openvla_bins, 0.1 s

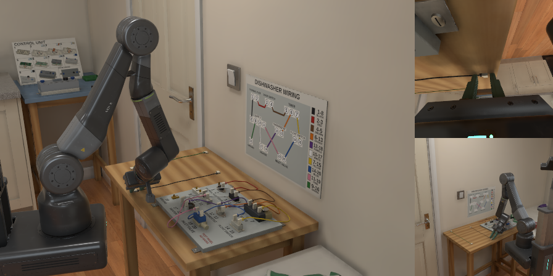R -241 170 1629, -32 43 85, -90 16 -42, 25. Base. Camera 723, -1 -94 -34

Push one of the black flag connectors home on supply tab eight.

128 128 128 128 128 128 0 128 128 128
